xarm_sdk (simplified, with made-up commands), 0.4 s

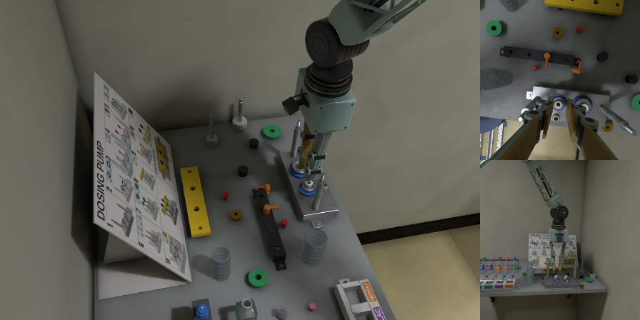R 321 -692 116, 0 -1 -100, -1 -100 1, 27. Base. Camera 658 -42 885, -18 -66 -73, -98 22 4
arm.set_servo_cartesian([321.1, -692.1, 115.8, 179.7, -0.2, -0.5])
arm.set_gripper_position(130)
base.move(0.0, 0.0, 0.0)

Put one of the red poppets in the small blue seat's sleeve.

arm.set_servo_cartesian([400.6, -703.6, 103.8, 179.7, -0.2, -0.5])
arm.set_gripper_position(145)
